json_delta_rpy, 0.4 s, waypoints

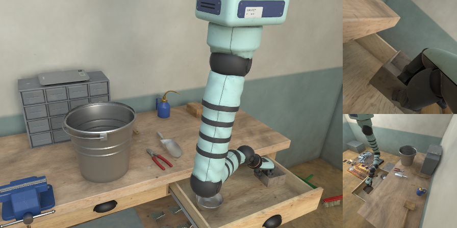R 127 -363 833, 2 -22 -98, 12 -97 22, 0, tips 15 41 124, 21 54 125, 5 51 125, -12 43 55, -28 40 51. Base. Camera -627 489 1646, 81 -40 -44, -43 -90 4

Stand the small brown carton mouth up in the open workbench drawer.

{"arm": {"position": {"x": -4.8, "y": 7.9, "z": -68.6}, "rotation": {"roll": -0.1, "pitch": 0.0, "yaw": -0.1}, "thumb": {"thumb_x": 5.8, "thumb_y": 38.3, "thumb_z": -23.4}, "index": {"index_x": -2.0, "index_y": -22.9, "index_z": -12.0}, "middle": {"middle_x": 0.0, "middle_y": -21.0, "middle_z": -13.6}, "ring": {"ring_x": 0.2, "ring_y": -0.8, "ring_z": 0.5}, "little": {"little_x": 0.4, "little_y": -0.8, "little_z": -0.1}}}
